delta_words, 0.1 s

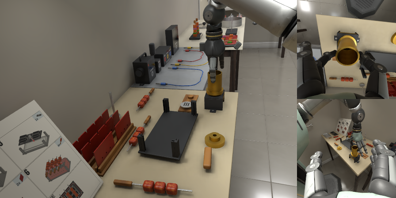R 462 201 958, -83 16 -53, -55 -2 84, 126, tips 0 -75 145, 23 74 147, 0 74 147, -23 74 147. L 218 378 882, 1 100 -1, -34 0 -94, 49, tips 0 36 145, 23 -91 138, 0 -30 146, -23 -94 136. Base. Camera 515, -6 46 89, 99 12 0

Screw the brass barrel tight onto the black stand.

R right 0 tipaway 0 L right 1 cw 30 close 15t500476493i500504502m500531489r500507504 B500500500
